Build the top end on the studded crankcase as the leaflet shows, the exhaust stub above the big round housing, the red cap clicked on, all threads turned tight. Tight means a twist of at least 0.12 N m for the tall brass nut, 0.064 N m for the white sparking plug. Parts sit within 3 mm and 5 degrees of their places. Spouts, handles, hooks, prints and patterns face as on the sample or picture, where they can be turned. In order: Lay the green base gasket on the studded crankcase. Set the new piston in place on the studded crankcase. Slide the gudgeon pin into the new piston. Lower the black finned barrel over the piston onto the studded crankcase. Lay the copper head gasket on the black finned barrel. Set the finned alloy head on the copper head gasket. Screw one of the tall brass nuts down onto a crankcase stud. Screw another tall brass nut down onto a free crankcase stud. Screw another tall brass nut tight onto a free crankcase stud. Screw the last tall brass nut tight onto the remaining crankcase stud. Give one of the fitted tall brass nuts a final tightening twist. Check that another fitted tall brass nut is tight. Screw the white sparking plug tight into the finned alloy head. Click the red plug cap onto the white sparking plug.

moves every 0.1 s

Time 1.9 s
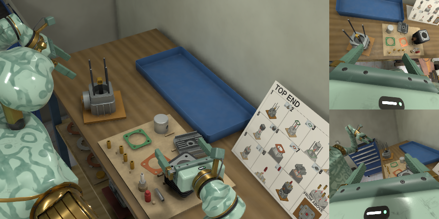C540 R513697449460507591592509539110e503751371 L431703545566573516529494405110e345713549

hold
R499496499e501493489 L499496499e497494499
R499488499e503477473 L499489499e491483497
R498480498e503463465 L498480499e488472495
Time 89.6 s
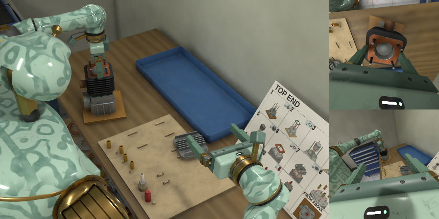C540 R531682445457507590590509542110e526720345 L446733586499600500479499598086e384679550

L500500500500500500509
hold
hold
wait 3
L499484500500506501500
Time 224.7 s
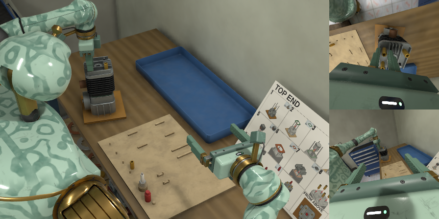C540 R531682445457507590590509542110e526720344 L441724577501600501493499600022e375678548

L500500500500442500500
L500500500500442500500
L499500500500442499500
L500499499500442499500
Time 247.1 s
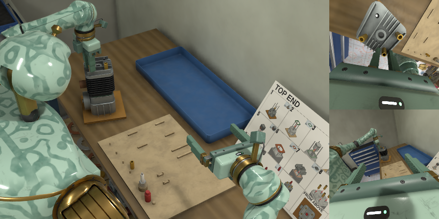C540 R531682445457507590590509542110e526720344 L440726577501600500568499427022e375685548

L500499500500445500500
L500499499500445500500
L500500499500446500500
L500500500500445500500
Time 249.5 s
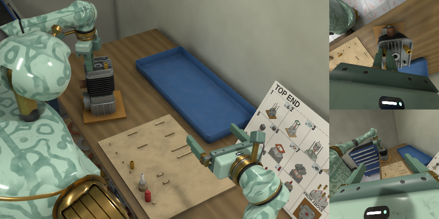C540 R531682445457507590590509542110e526720345 L441726577501600500526500596012e374680548

L500500498500556501500
L500500498500555501500
L500500498501554500500
L499500498501555500500
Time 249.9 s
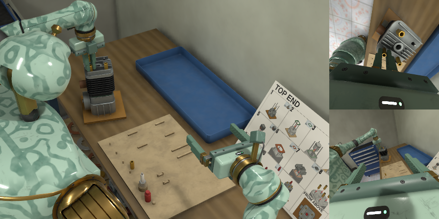C540 R531682445457508590590509542110e526720344 L441726577501600500588499547012e375681548

L499500498501556500500
L499500498501556500500
L499500498501556500500
L499500498501551500500
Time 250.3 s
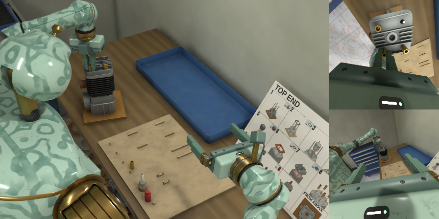C540 R531682445457507590590509542110e526720344 L441726577501600500595499469012e375683548

L499499499500482500500
hold
hold
hold
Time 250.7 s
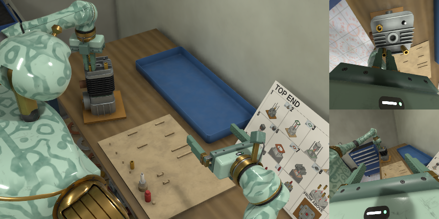C540 R531682445457507590590509542110e526720344 L441726577501600500599499483011e375683548

hold
L499499499500505500500
L499499499500511500500
L499499499500515500500
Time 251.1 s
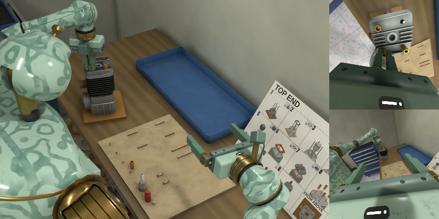C540 R531682445457507590590509542110e526720344 L441726577501600500598499478011e375683548

L499499499500515500500
L499499499500515500500
L499499499500515500500
L499499499500512500500
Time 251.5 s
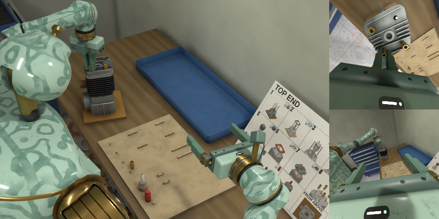C540 R531682445457507590590509542110e526720344 L441726577501600500590499456011e375684548

L499499499500508500500
L499499499499506500500
L499499499499505500500
L499499499500505500500
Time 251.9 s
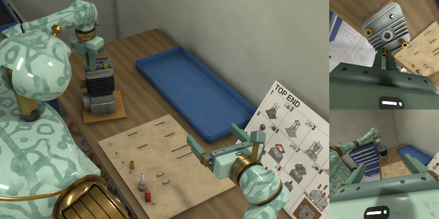C540 R531682445457507590590509542110e526720344 L441726577501600500585499448011e376684548

L499499499500506500500
L499499499500506500500
L499499499500506500500
L499499499500505500500
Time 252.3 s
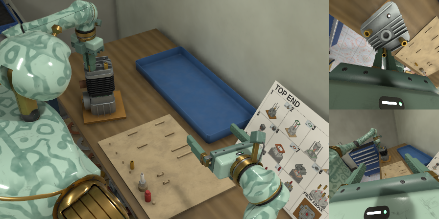C540 R531682445457507590590509542110e526720344 L441726577501600500581499441011e376685548

L499499499500505500500
L499499499500506500500
L499499499500507500500
L499499499500510500500
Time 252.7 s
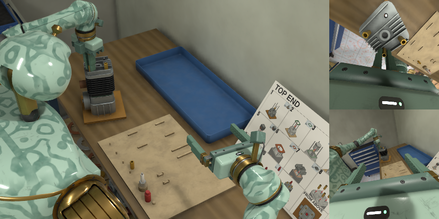C540 R531682445457507590590509542110e526720344 L441726577501600500577499436011e376685548

L499499499500513500500
L499499499500515500500
L499499499500516500500
L499499499500516500500
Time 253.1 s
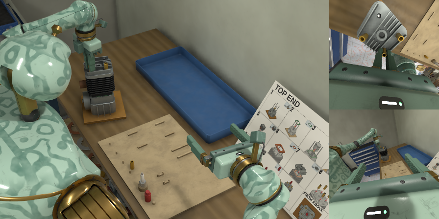C540 R531682445457507590590509542110e526720344 L441726577500600500562500421011e376686548

L499499499500515500500
L499499499500511499500
L500499499500508499500
L500499499500506500500
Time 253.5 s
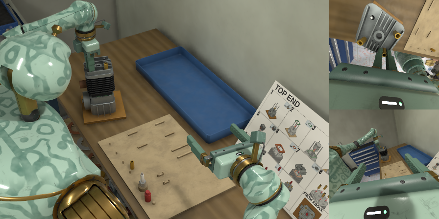C540 R531682445457507590590509542110e526720344 L441726577501600500549500413011e376686548

L500499499500506500500
L499499499500506500500
L499499499500506500500
L499499499500506500500
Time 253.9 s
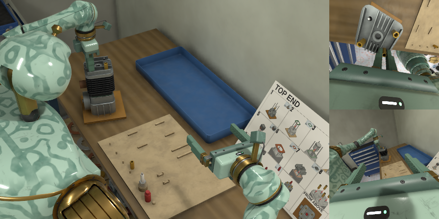C540 R531682445457507590590509542110e526720344 L441726577501600500542500409011e376686548

L500499499500506500500
L500499499500506500500
L500499499500506500500
L500499499500506500500
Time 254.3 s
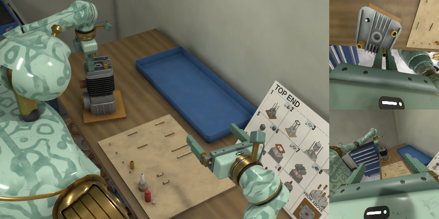C540 R531682445457507590590509542110e526720344 L441726577501600500535500406011e376687548

L499499499500506500500
L499499499500506500500
L500499499499506500500
L500499499499506500500
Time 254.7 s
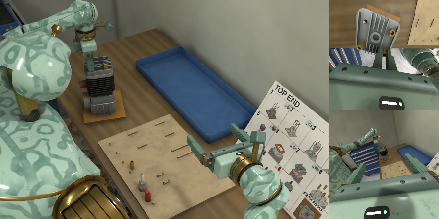C540 R531682445457507590590509542110e526720344 L441726577500600500528500404011e376687548

L500499499500506500500
L500499499500506499500
L500499499500506499500
hold
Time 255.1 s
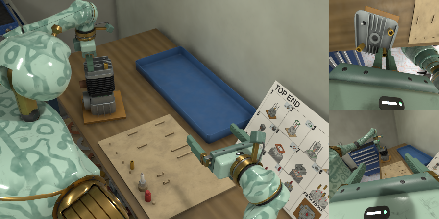C540 R531682445457507590590509542110e526720344 L441726577500600500521500402011e376687548

hold
L500499499500502500511
hold
hold
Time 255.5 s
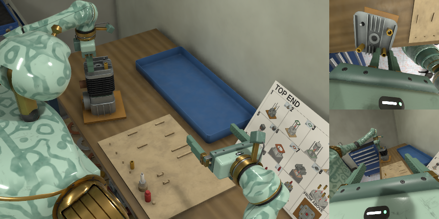C540 R531682445457507590590509542110e526720344 L441726577500600500519500402022e377687548

hold
L499500500500496499500
L499500500500476500500
L500499500499455500500
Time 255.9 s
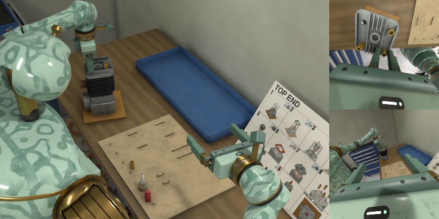C540 R531682445457507590590509542110e526720344 L441726577501600500533500405022e376687548

L500499500500446500500
L499500500500444500500
L499499499500444500500
L500499499500443500500
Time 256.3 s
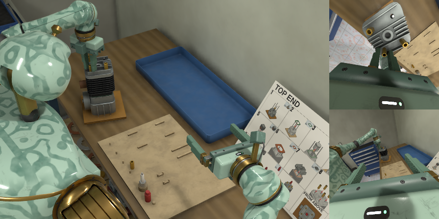C540 R531682445457507590590509542110e526720344 L441726577501600500591499459022e375684548

L500500500500443500500
L500500500500443500500
L500499500500444500500
L500499499499447500478
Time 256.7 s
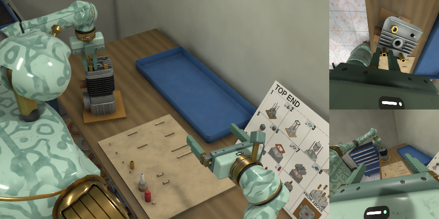C540 R531682445457507590590509542110e526720344 L441726577501600500592499540022e375682548

L499499499499466500500
hold
hold
L499499500500501500500
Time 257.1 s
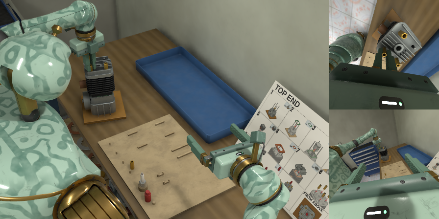C540 R531682445457507590590509542110e526720344 L441726577501600500576500565011e375681548

L499499500500507500500
L499499500500513500500
L499499500500517500500
L499500500500518500500
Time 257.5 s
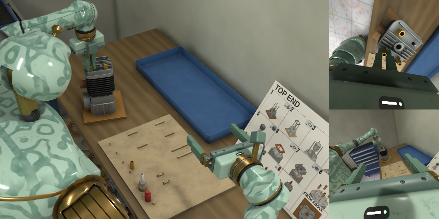C540 R531682445457507590590509542110e526720344 L441726577501600500584499554011e375682548

L499500500500518500500
L499500500500518500500
L499500500500518500500
L499500500500518500500
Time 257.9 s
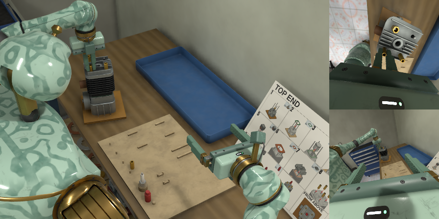C540 R531682445457507590590509542110e526720344 L441726576501600500594499535011e375682548

L500500500500518500500
L500500500500518500500
L500500500500518500500
L500500500500518500500
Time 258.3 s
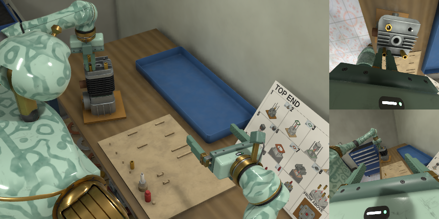C540 R531682445457507590590509542110e526720344 L441726576501600499600499508011e375683548

L500500500500518500500
L500500500500518500500
L500500500500518500500
L500500500500517500500
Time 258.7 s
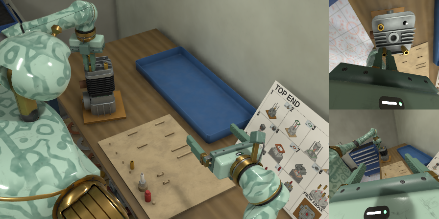C540 R531682445457507590590509542110e526720344 L441726576500600500599499484011e375684548

L500500500500514500500
L500500500500510500500
L500500500500507500500
L500500500500507500500
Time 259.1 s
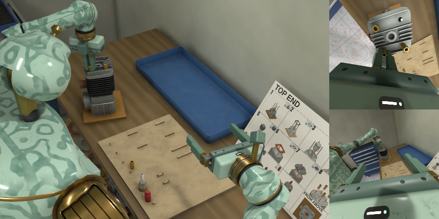C540 R531682445457507590590509542110e526720344 L441726576500600500595499470011e376684548

L500500500500507499500
L500500500500507499500
L500500500500507500500
L500500500500507500500
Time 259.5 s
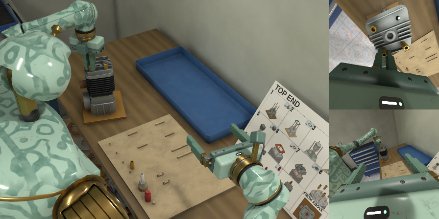C540 R531682445457507590590509542110e526720344 L441726577500600500593499462011e376684548

L500500500500507499500
L500500500500507499500
L500500500500507499500
L500500500500507499500
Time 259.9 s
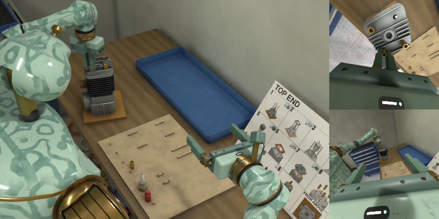C540 R531682445457507590590509542110e526720344 L441726577500600500589499455011e376685548

hold
hold
L501500500500502499513
hold
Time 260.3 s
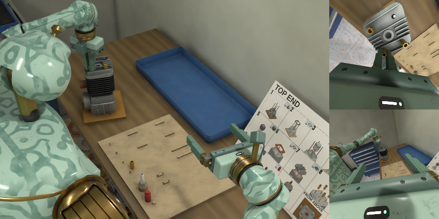C540 R531682445457507590590509542110e526720344 L441726577500600500588500452013e376685548

hold
L499499500500500500500
hold
hold
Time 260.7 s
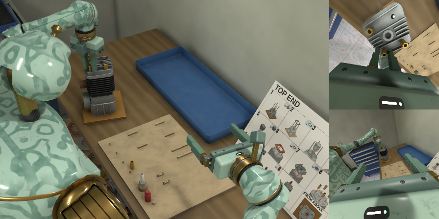C540 R531682445457507590590509542110e526720344 L441726577501600500587499451024e376685548

hold
L501485499500496500500
L503472494500492500500
L511476477500487500500
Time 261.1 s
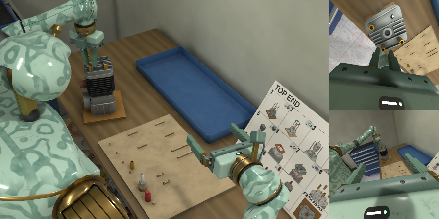C540 R531682445457507590590509542110e526720344 L442719575501600500591499459024e376683548

L520491460500483500500
L524503452500478500500
L525511450499474500500
L525517451499473500500
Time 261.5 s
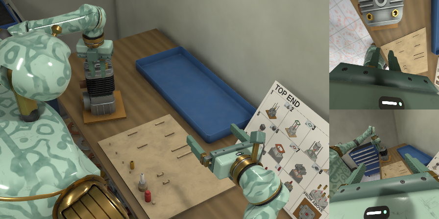C540 R531682445457507590590509542110e526720344 L451721554501600500600499491024e380681549

L524521452499473500504
L524525453499473500500
L523527455499472500500
L522530456500472500500
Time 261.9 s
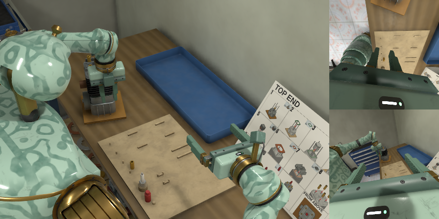C540 R531682445457507590590509542110e526720344 L460730537500600499596500527028e389684550

L521532458500473499500
L521533459499473499500
L520534460499472499500
L519537461500472500500
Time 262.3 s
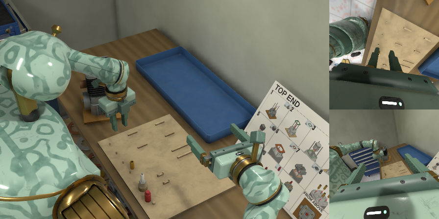C540 R531682445457507590590509542110e526720344 L469746517501600499575500567028e402690549

L519538463500473500500
L519540465499473499500
L516538468499474499500
L509523480500484500500
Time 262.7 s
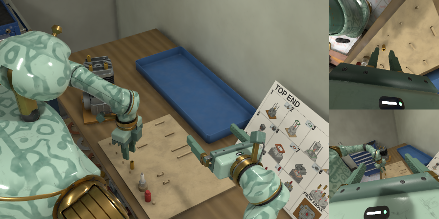C540 R531682445457508590590509542110e526720344 L476762503500600499545501589028e415700544

L504508493
L500500500500499499500
L499500501
hold
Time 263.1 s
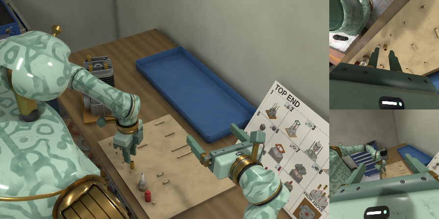C540 R531682445457507590590509542110e526720344 L477763502501600499543501590028e417701544

L501501500
L502510501
L503520502500501500500
L502521502
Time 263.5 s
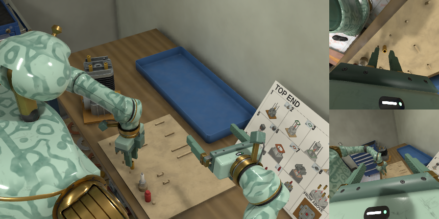C540 R531682445457507590590509542110e526720344 L478769503501600499544501590028e417704542

L500515501
L499508500
hold
hold
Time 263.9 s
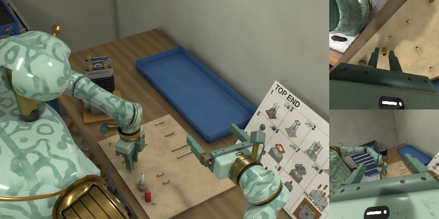C540 R531682445457507590590509542110e526720344 L478772503501600499544501590028e417706542

L500500500500500500472
hold
hold
hold
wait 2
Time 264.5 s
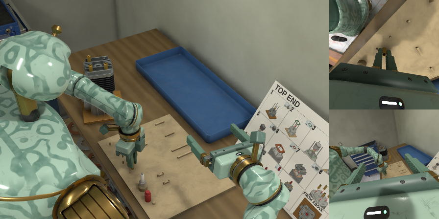C540 R531682445457507590590509542110e526720344 L478772503501600499544501590011e417706542

L500487502500493500500
L501475507500484500500
L501467523500474500500
L501464539500467501500
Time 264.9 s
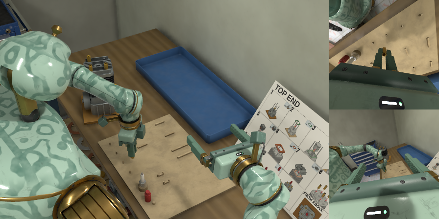C540 R531682445457507590590509542110e526720344 L478761510501600499517501599011e416700544

L500463547500462501500
L499463548500459500500
L497463549500456500500
L496464549500455500500
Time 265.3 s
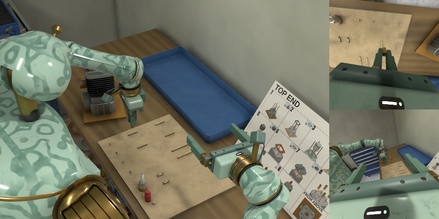C540 R531682445457507590590509542110e526720344 L478746531501600499456501590011e409688549

L494466550501454501500
L492467550501454501500
L489467550501454500500
L487468550501454500500
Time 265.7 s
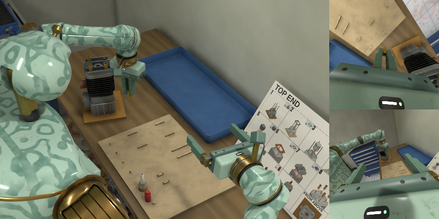C540 R531682445457507590590509542110e526720344 L476734550500600499413500549011e403677550

L484470550500454500500
L482472550500454500500
L479474550501454500500
L475477549501454500500
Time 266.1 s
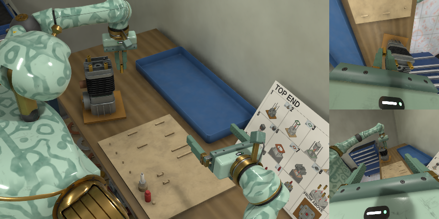C540 R531682445457507590590509542110e526720344 L467720574500600499403500474011e400670551

L470482548501454500500
L466488546501455500500
L466499538501460500500
L470508529501468501500
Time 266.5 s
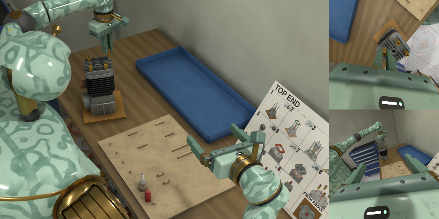C540 R531682445457507590590509542110e526720344 L454717592501600499437500423011e396667550

L482508516501482501500
hold
hold
L500500499500500500500
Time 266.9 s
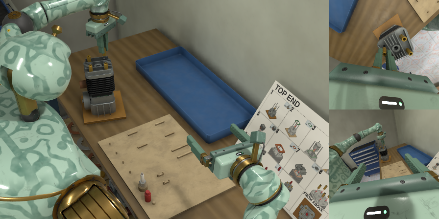C540 R531682445457507590590509542110e526720344 L451719595500600500445500417011e394668550

hold
L499502500
L498504499
L498505499
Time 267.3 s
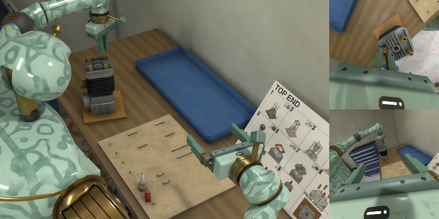C540 R531682445457507590590509542110e526720344 L451720595500600500445500416011e394668550

L499505499
L500505500
L500506500
L500505499
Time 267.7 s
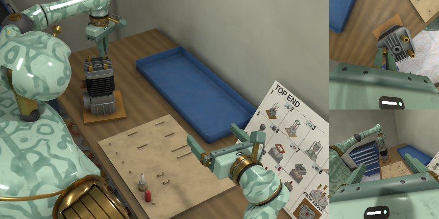C540 R531682445457507590590509542110e526720344 L451723595500600500445500416011e394669551

L500505499
L500505500
L500505500
L500505499
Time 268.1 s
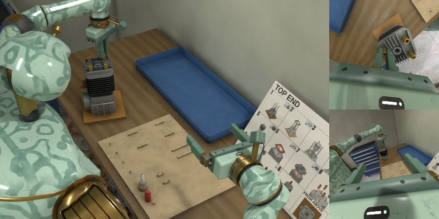C540 R531682445457507590590509542110e526720344 L451724595500600500445500416011e394670551

hold
L500500500
hold
hold
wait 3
